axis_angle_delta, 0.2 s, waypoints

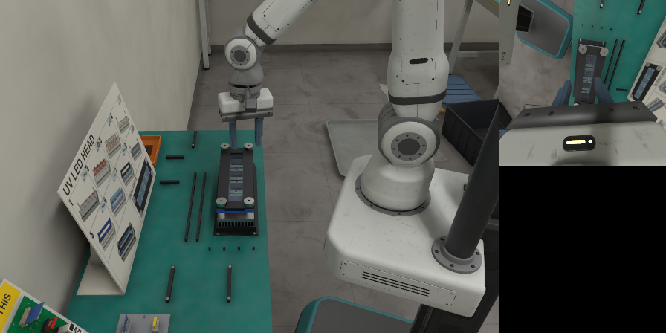R 395 47 1033, 0 0 -100, 83 56 0, 44. Base. Camera 86 811 1600, 29 -74 -61, -93 -36 -1

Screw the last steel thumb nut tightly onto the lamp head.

position: -2.0 -3.5 0.0; rotation: 0.00 0.00 1.00 27.5
